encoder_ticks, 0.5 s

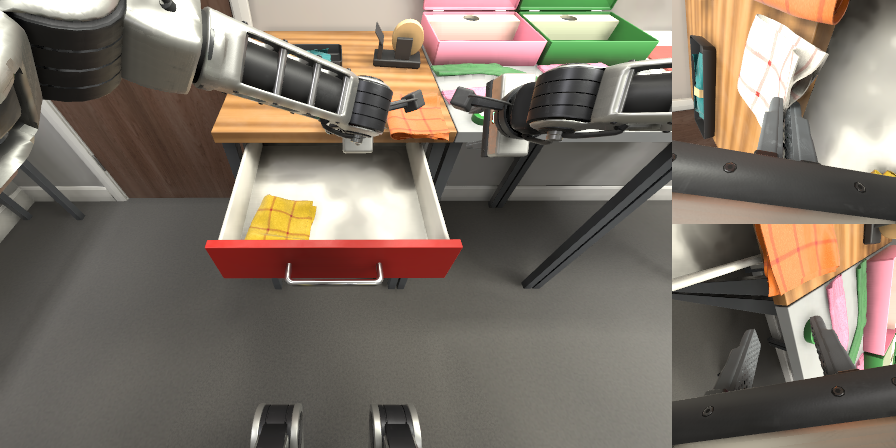R joints 107 52 -124 106 -138 46 -9, 581 -251 858, 74 1 -67, 67 1 74, 51. L joints 101 -3 -125 74 -129 55 13, 624 -34 839, 79 1 -62, -62 -1 -79, 4. Torso joints 307. Base. Head 0 52. Camera 115 0 1173, 62 0 -79, 0 -100 0
3265,2638,634,3260,475,2566,1948,51,3194,2016,627,2885,581,2677,2195,4,307,0,0,2048,2048,2640

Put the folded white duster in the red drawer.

3265,2638,634,3259,475,2566,1948,51,3244,2049,657,2916,685,2684,2112,3,306,0,0,2048,2048,2640
